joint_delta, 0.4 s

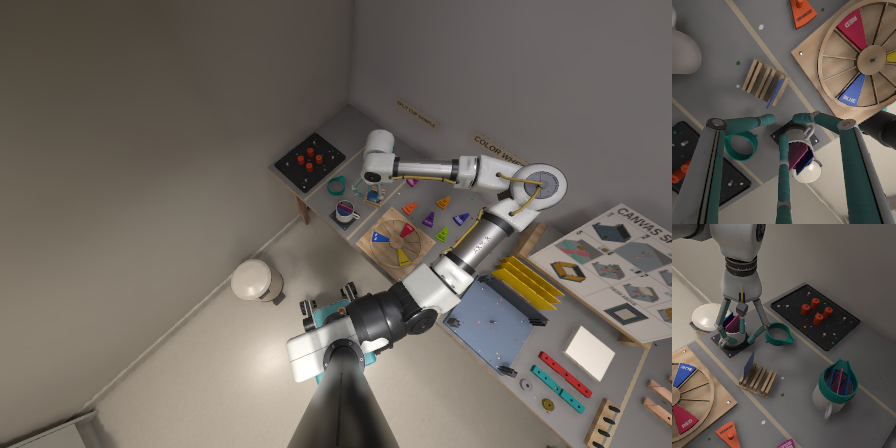R joints -29 122 40 128 110 -76 -81, 477 -299 973, 2 -2 -100, -73 69 -3, 31, tips 0 -21 199, 19 11 199, -19 11 200. Torso joints 284. Base. Camera 108 -28 1783, 34 -12 -93, -35 -94 0

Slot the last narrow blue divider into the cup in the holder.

R504446473495451480444499t500500500i500500500m500500500 B500500500
